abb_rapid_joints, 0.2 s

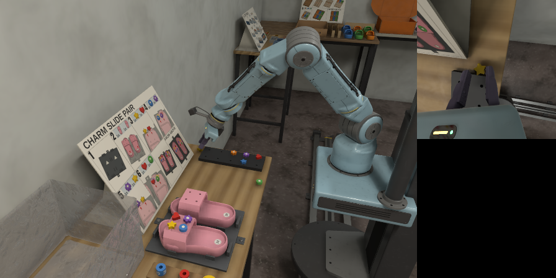R joints -39 40 -37 111 -87 -29 -74, 619 134 39, 48 17 -86, 31 -95 -1, 29. Torso joints 404. Base. Camera 272 1150 673, 26 -82 -50, -95 -30 0
MoveAbsJ [-39.1,39.8,-37.2,111.0,-86.6,-28.6,-73.7], vmax, fine, tool0;
g_MoveTo 28.7;
Set_torso [403.5];
Set_base [0.0,0.0,0.0];

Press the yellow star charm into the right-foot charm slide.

MoveAbsJ [-38.0,41.8,-35.8,109.9,-83.8,-28.2,-76.3], vmax, fine, tool0;
